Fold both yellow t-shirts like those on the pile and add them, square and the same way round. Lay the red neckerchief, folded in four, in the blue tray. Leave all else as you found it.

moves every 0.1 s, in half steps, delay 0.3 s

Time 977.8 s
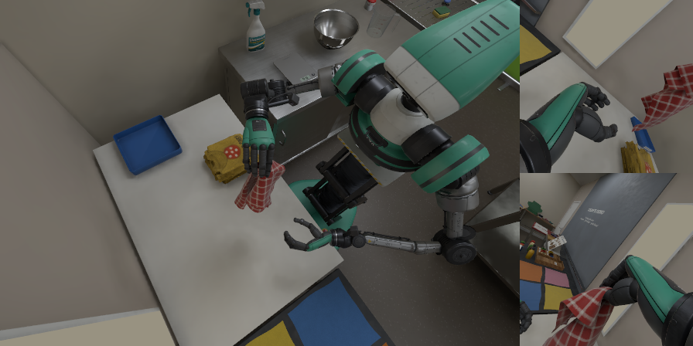C564 R513650323507574433505433426000t514536625i518548625m504547625r488547622l473556608e525690429 L539722308421505561561493579045t515482624i521423625m504421625r488421622l472419609e675718291

L467492531512508506500
L467494533512508504500
L467496533
L467494533
L467494533
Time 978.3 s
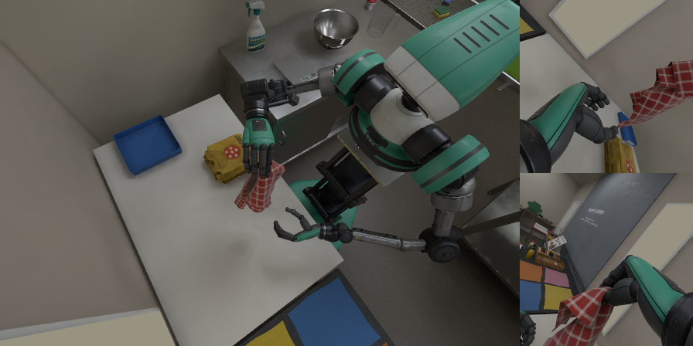C564 R513651323507574433505433426000t514536625i518548625m504547625r488547622l473556608e525690429 L531720316426494567567488573048t515484624i521422625m504421625r488421622l472419609e667722293

L467494533
L469496531
L471496529
L475496525
L481498519
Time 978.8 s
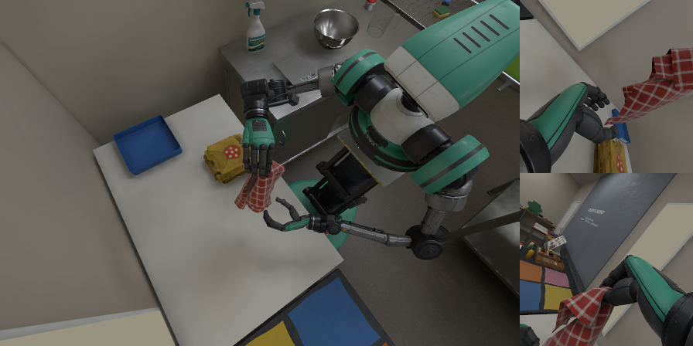C564 R513651324507574433505433426000t514536625i518548625m504547625r488547622l473556608e525690429 L522719325427491568569486572048t515484624i521422625m504421625r488421622l472419609e656727297

L488500512
L492498506
hold
hold
L500500500
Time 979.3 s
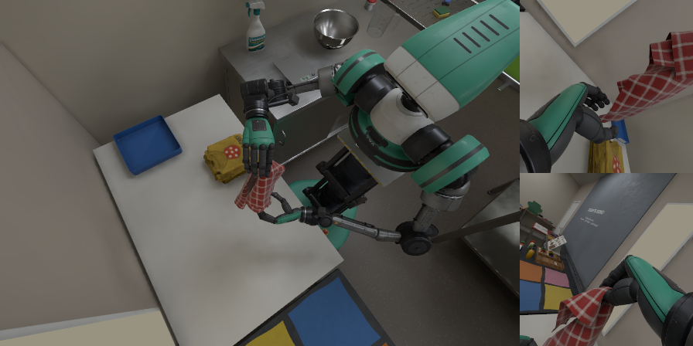C564 R513651324507574433505433426000t514536625i518548625m504547625r488547622l473556608e525690429 L516719331427491568568486572048t515484624i521422625m504421625r488421622l472419609e650728300

hold
Lt500498500i500503500m500503500r500503500l500504500
Lt500495500i500505500m500505500r500505500l500506500
Lm500505500r500505500l500506500
Lt500496500i500505500m500505500r500505500l500506500
Lt500497500i500505500m500505500r500505500l500506500
Lt500497500i500505500m500505500r500505500l501506500
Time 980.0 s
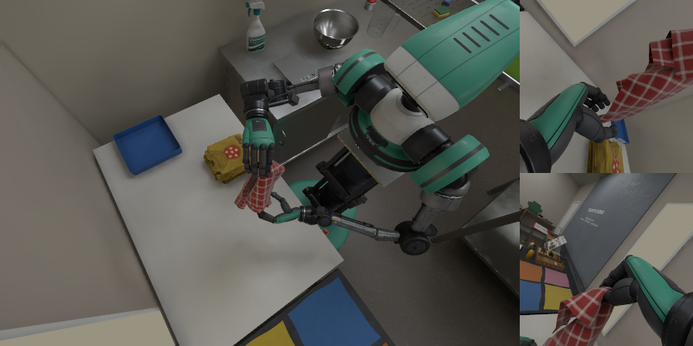C564 R513651324507574433505433426000t514536625i518548625m504547625r488547622l473556608e525690429 L516718331427491568568486572040t515481624i521427625m504426625r488426622l472425609e650728300

Lt500497500i500505500m500505500r500505500l501505500
Lt500496500i500505500m500505500r500505500l500505500
Li500505500m500505500r500505500l500505500
Lt500496500i500505500m500505500r500505500l500505500
Lt500496500i500505500m500505500r500505500l500505500
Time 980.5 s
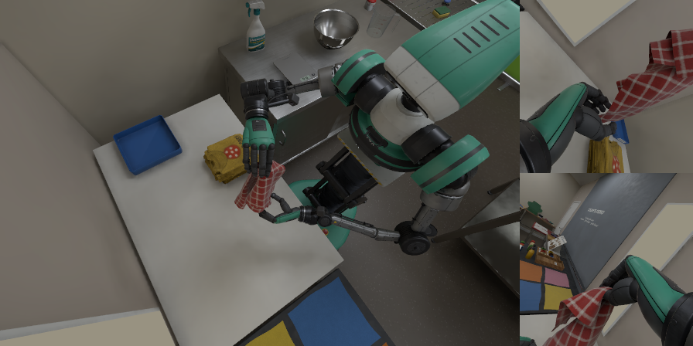C564 R513651324507574433505433426000t514536625i518548625m504547625r488547622l473556608e525690429 L516718331427491568568486572027t515476624i521434625m504434625r488434622l473434609e650728300

Lt500496500i500505500m500505500r500505500l500505500
Lt499496500i500505500m500505500r500505500l500505500
Lt499496500i500505500m500505500r500505500l500505500
Lt500495500i500505500m500505500r500505500l500505500
Lt500495500i500506500m500505500r500505500
